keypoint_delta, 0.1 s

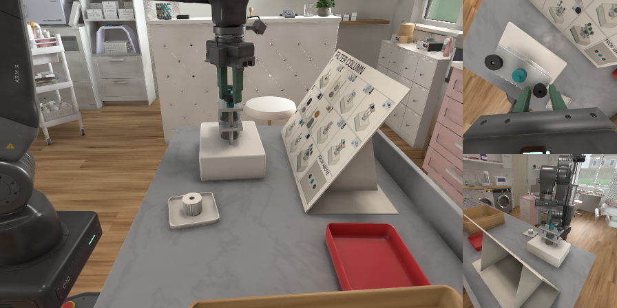R -6 214 701, 0 100 0, 68 0 -73, 37. Base. Camera 413, -1 47 88, 100 2 0

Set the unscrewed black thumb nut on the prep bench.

R500500500525500473474500526 B500500500
